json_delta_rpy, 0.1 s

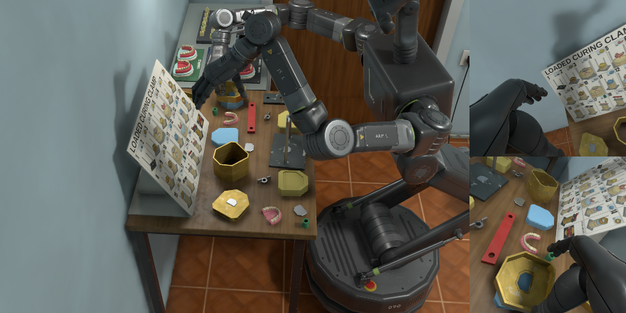R 530 -338 78, -11 8 -99, 41 91 3, 96, tips 15 -13 123, 24 106 124, 7 106 126, -9 40 66, -21 39 59. L 595 128 386, 0 0 -100, -100 0 0, 96, tips 15 12 123, 21 -106 124, 4 -106 125, -13 -107 122, -28 -104 102. Base. Camera 697 1188 1219, -9 -71 -70, -99 15 -3

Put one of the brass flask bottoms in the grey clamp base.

{"right": {"position": {"x": -0.1, "y": 0.5, "z": -2.3}, "grip": 0.99}}
